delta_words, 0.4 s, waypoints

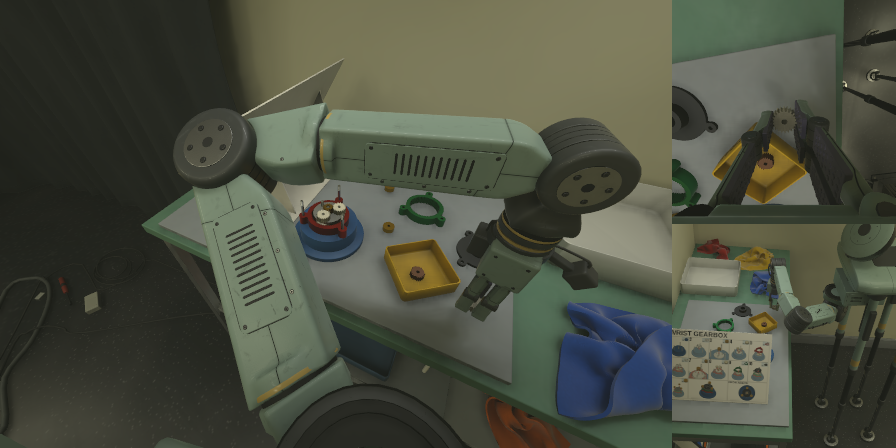R 224 382 215, 0 100 0, -58 0 -81, 23. Base. Head 18 45. Camera 459, 0 71 71, 100 0 0

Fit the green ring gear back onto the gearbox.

R left 103 up 54 away 89 cw 14 close 9 B500500500 E500500
